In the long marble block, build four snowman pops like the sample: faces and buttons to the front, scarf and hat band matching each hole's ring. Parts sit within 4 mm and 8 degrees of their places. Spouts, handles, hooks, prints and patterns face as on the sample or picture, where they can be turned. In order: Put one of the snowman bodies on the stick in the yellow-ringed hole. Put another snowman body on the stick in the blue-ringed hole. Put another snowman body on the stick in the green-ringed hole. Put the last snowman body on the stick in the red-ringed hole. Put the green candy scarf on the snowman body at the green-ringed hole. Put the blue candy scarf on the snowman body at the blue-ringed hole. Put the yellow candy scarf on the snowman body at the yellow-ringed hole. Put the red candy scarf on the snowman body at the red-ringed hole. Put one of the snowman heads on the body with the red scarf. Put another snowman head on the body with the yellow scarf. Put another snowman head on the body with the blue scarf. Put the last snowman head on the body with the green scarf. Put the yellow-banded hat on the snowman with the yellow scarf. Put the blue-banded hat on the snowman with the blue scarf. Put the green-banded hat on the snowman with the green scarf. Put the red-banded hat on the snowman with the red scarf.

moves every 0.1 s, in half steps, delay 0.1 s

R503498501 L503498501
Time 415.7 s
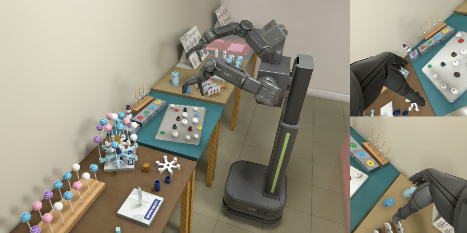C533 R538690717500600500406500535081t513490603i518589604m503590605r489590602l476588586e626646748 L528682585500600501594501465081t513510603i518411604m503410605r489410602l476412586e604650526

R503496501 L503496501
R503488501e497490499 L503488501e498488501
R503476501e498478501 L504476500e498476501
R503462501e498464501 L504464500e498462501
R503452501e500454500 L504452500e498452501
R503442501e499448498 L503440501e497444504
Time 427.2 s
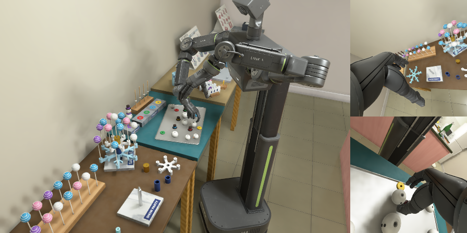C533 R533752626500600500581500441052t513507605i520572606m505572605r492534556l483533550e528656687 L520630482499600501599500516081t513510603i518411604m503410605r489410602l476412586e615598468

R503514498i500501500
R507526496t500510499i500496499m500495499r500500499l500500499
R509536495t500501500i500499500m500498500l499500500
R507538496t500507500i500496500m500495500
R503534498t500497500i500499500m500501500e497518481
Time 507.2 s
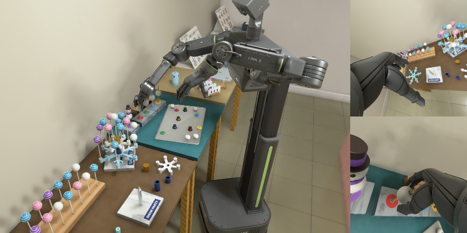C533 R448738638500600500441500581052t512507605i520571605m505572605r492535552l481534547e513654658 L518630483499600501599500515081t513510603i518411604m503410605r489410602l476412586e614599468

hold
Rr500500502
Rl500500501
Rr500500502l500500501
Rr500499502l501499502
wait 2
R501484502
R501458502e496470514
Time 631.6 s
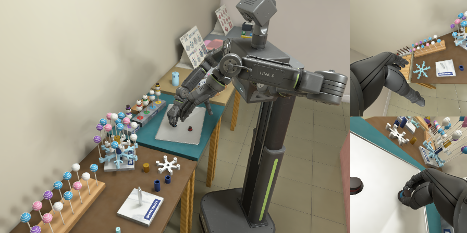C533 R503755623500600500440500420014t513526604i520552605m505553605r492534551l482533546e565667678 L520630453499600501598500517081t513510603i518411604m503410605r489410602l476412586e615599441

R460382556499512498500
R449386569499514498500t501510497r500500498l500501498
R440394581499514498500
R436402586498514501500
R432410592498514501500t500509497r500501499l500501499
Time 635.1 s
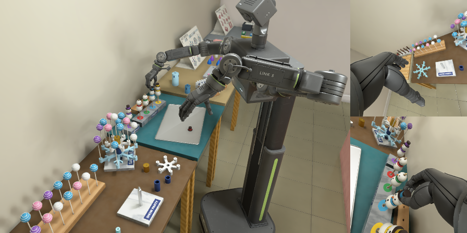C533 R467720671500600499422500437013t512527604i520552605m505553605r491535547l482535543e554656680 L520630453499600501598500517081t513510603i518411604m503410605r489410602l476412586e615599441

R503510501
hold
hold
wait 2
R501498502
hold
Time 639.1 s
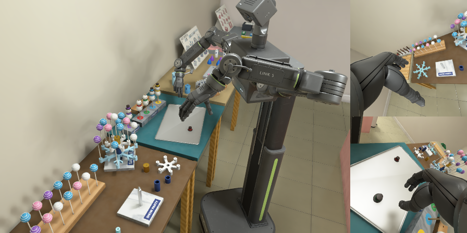C533 R517740674500600500489500401033t512517604i520562605m505562606r491534555l482533550e567644687 L520630453499600501598501517081t513510603i518411604m503410605r489410602l476412586e615599441

R541588500e515572485
R521554500
hold
hold
R502500499
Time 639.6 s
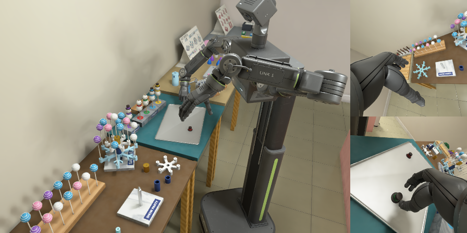C533 R523752675500600500489500401033t512517604i520562605m505562606r491534555l482533550e569653685 L519630453499600501598500517081t513510603i518411604m503410605r489410602l476412586e615599440

hold
hold
R500512496
R500528491
R500540491
R499540494
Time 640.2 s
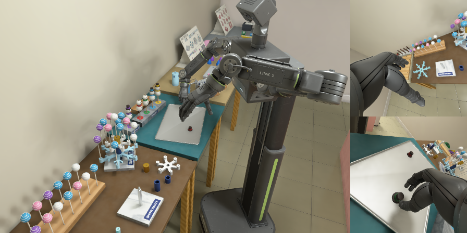C533 R522756673500600500489500401033t512517604i520562605m505562606r491534555l482533550e569658683 L520630453499600501598500517081t513510603i518411604m503410605r489410602l476412586e615599440

R500536496
R501528497
R502518499
hold
hold
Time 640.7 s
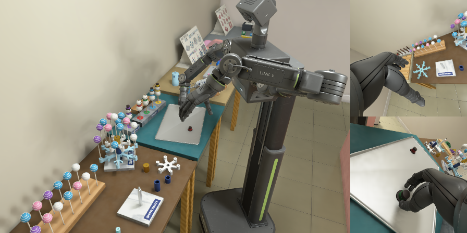C533 R522762673500600500489500401033t512517604i520562605m505562606r491534555l482533550e568664680 L520630453499600501598500517081t513510603i518411604m503410605r489410602l476412586e615599440

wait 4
R501498502
hold
hold
hold
Rt500502500i500498500m500497500
Rt500508500i500492500m500491500
Rt500511500i500489500m500488500
Rt500502500i499499500m500498499
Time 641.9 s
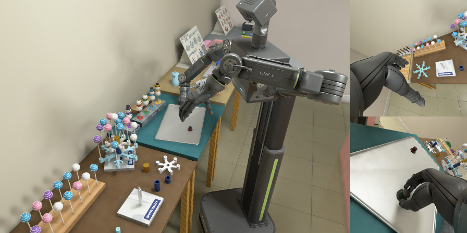C533 R522762673500600500489500401019t512524604i520555605m505554606r491534555l482533550e568664680 L520630453499600501598500517081t513510603i518411604m503410605r489410602l476412586e615599440

Rt501507498i499497499m500497498r500500499l500500499
Rt501511497i499496499m500495498r500500497l500500498
R502496499t501511497i499494499m500494498l501500498
R502474499500502500500l501500498
R497446499500504500500i499494498m500495498r500500498l501500498
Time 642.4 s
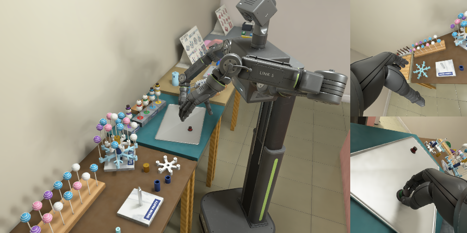C533 R522761673500600500488500401014t513527604i519554605m505552605r492534553l483533548e569663681 L519630453499600501598500517081t513510603i518411604m503410605r489410602l476412586e615599440

R479412496500512500500r500500498
R459388488500522500500r500500498l500500498
R434380480498532501500
R415382474498538501500i500495499r500500498l500500498
R401392470497542499500
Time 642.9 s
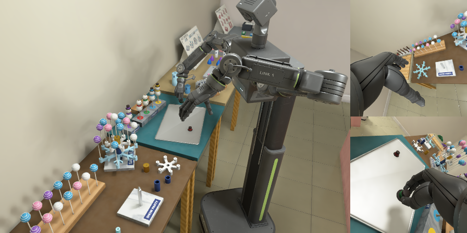C533 R512739671500600501472501404013t513527604i520553605m505552604r492533550l482533545e566642687 L520630453499600501598500517081t513510603i518411604m503410605r489410602l476412586e615599440

R391400469498544501500
R384408468498544501500r500501498l500501499
R380414468498546501500
R376422466498546501500
R370430464500544500500
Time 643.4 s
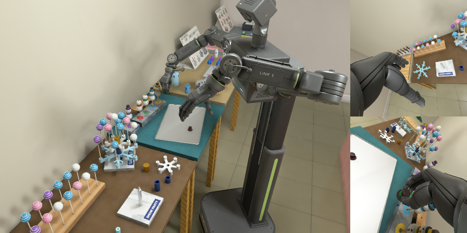C533 R487719664501600500442500419013t513527604i520553605m505552604r492534548l482534543e563642686 L520630453499600501598500517081t513510603i518411604m503410605r489410602l476412586e615599441

R365442463501542502500
R366452464501538502500
R386470467501530502500e420556451
R411486472501520502500
R446496482
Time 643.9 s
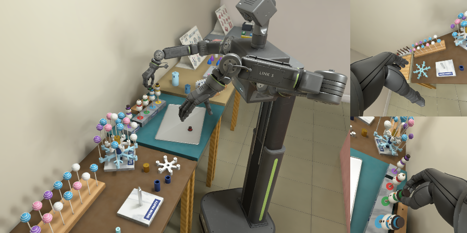C533 R460710657501600500423500436013t513527604i520553605m505552604r492534548l482534543e549656677 L519630453499600501598500517081t513510603i518411604m503410605r489410602l476412586e615599441

R477498492501504502500
hold
hold
hold
hold
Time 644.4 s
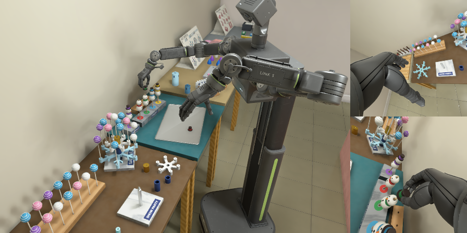C533 R457710656500600500422500437013t513527604i520553605m505552604r492534548l482534543e547657675 L520630453499600501598501517081t513510603i518411604m503410605r489410602l476412586e616599440

hold
R502500499
hold
R503500498
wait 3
R500516500
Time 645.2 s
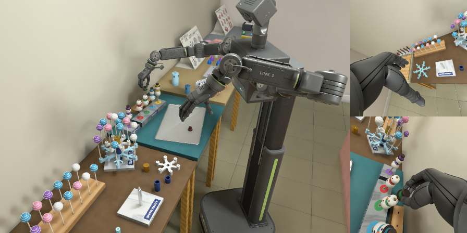C533 R457710655500600500422500437013t513527604i520553605m505552604r492534548l482534543e547658675 L520630453499600501598500517081t513510603i518411604m503410605r489410602l476412586e616599441

R498532501
R498538501
R501532502
R502524499
R503518501
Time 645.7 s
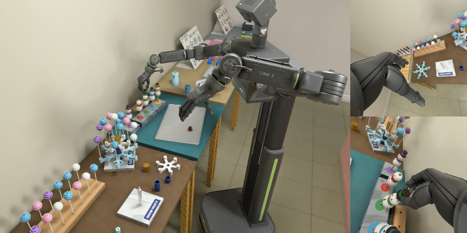C533 R456717656500600500422500437013t513527604i520553605m505552604r492534548l482534543e546661673 L519630453499600501598500517081t513510603i518411604m503410605r489410602l476412586e616599441

R503514501
R504512500
R508512498
R511512496
R510508497
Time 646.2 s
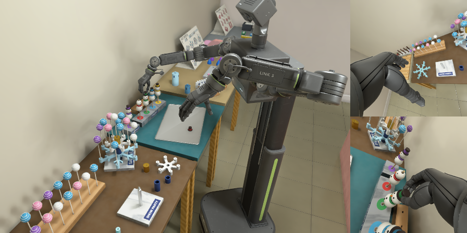C533 R457720655500600500422500437013t513527604i520553605m505552604r492534548l482534543e546662673 L519630453499600501598500517081t513510603i518411604m503410605r489410602l476412586e616599441

hold
hold
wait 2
R500498500
hold
hold
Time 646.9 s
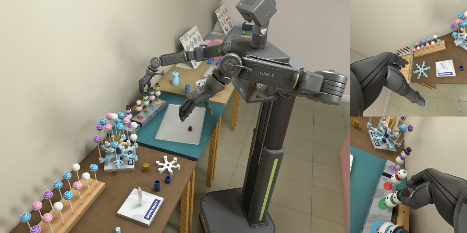C533 R457721655500600500422500437013t513527604i520553605m505552604r492534548l482534543e546662673 L520630453499600501598500517081t513510603i518411604m503410605r489410602l476412586e616599441

hold
hold
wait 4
Rt500505499i499497499m500498499r500501500
Rt499500500i500499500m500499500r500500499
Rt500499500i500501500m500501500r500499500
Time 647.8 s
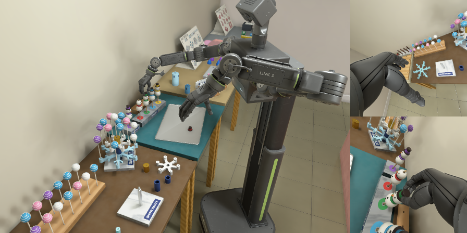C533 R457721655500600500422500437014t513526604i520553605m505552604r492535548l482534543e546662673 L520630453499600501598500517081t513510603i518411604m503410605r489410602l476412586e616599441

Rt500499500i500502500m500502500r500499500
Rt500499500i500503500m500503500
Rt500498500i500503500m500503500
Rt500493500i500506500m500507500r500500502l500500502
Rm500507500r500501504l500499503
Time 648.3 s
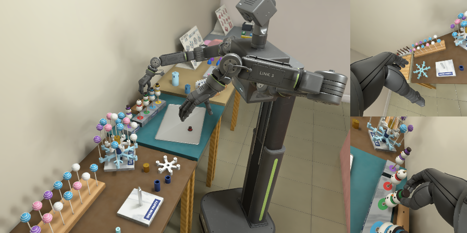C533 R457721655500600500422500437021t512523604i520557605m505556605r492534548l482534543e546662673 L520630453499600501598500517081t513510603i518411604m503410605r489410602l476412586e616599441

Rt500495500i500504500r500500504
Rl500499504
Rr500500502
Rt500499500r500500502l500501502
Rl501500501
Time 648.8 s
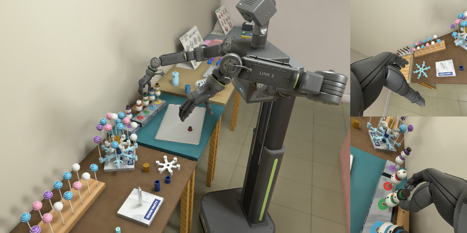C533 R457721655500600500422500437033t512517604i520562605m505562605r492534553l482533549e546662673 L520630453499600501598500517081t513510603i518411604m503410605r489410602l476412586e616599441

Rr500500502l501500501
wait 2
R506478499
R515458494
R538438481
R568434467
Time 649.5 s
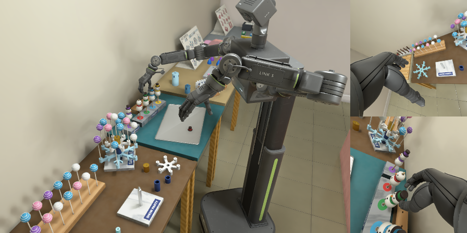C533 R459715654500600501422500437033t512517604i520562605m505562605r492534555l482533550e549659676 L519630453499600501598500517081t513510603i518411604m503410605r489410602l476412586e616599441

R600448449
R624472436
R636502427
R637528426
R636550427496500497500
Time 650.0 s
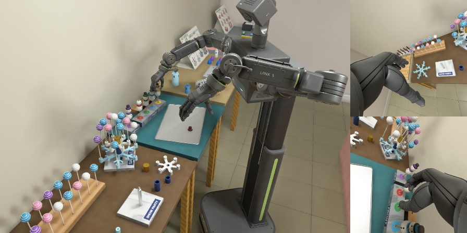C533 R484711642499600502422500438033t512517604i520562605m505562605r492534555l482533550e562637687 L520630453499600501598500517081t513510603i518411604m503410605r489410602l476412586e615599441

R632564429
R629574431
R625580433
R620588436
R613594440
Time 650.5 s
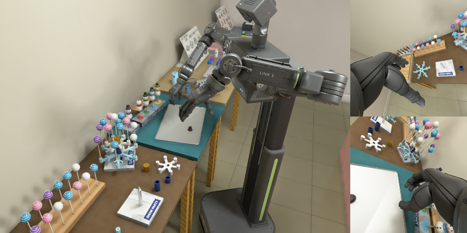C533 R511727627500600501422501438033t512517604i520562605m505562605r492534555l482533550e564636687 L520630453499600501598500517081t513510603i518411604m503410605r489410602l476412586e615599441

R602602446
R590606452
R568598467
R547582478e523574480
R524552489
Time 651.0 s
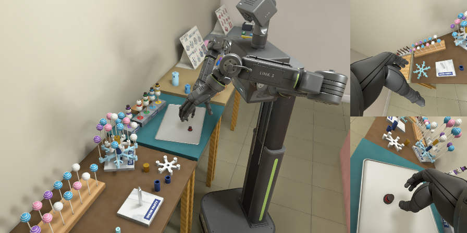C533 R528749618500600500422500438033t512517604i520562605m505562605r492534555l482533550e571656684 L520630453499600501598500517081t513510603i518411604m503410605r489410602l476412586e615599441

hold
hold
R503500501
hold
hold
R499514498
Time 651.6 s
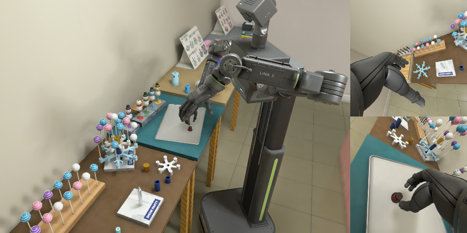C533 R529752617500600500422500438033t512517604i520562605m505562605r492534555l482533550e571659683 L520630453499600501598500517081t513510603i518411604m503410605r489410602l476412586e615599441

R494530494
R494540494
R495542496
R499536498
R502530499
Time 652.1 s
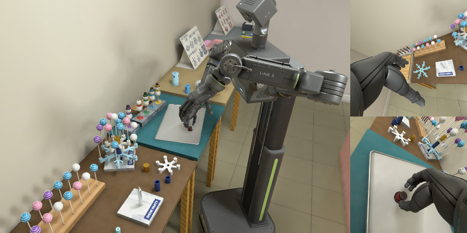C533 R528760616500600500422500438033t512517604i520562605m505562605r492534555l482533550e572666680 L520630453499600501598500517081t513510603i518411604m503410605r489410602l476412586e615599441

hold
R503508501
hold
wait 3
Rt500502500i500497500m500498500
Rt500508500i500492500m500492500
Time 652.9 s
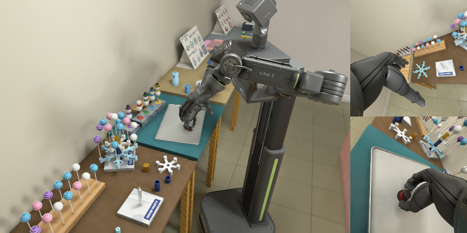C533 R528762616500600500422500438032t512517604i520562605m505561605r492534555l482533550e572667679 L520630453499600501598500517081t513510603i518411604m503410605r489410602l476412586e615599441

Rt500511500i500488500m500489500
Rt500502500i500498500m500499500
Rt501505499i499497499m500498499l500500499
Rt501509497i499497498m500497498r500500498l500500498
R500496500t501511497i499494498m499494498
